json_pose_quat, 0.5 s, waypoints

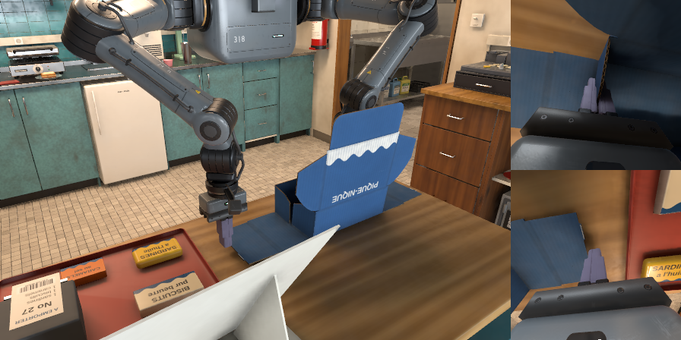R 426 -318 33, 0 0 -100, -1 -100 0, 0. L 453 114 30, 45 0 -90, 0 -100 0, 6. Base. Camera 1086 -636 537, -78 47 -41, 53 85 -2
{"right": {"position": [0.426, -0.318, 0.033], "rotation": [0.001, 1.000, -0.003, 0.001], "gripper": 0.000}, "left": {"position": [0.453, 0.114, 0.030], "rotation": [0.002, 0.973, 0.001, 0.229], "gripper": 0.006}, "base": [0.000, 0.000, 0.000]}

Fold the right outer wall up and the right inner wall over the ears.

{"right": {"position": [0.424, -0.313, 0.011], "rotation": [-0.002, 1.000, -0.003, -0.002]}, "left": {"position": [0.449, 0.115, 0.023], "rotation": [0.001, 0.970, -0.003, 0.243], "gripper": 0.000}}
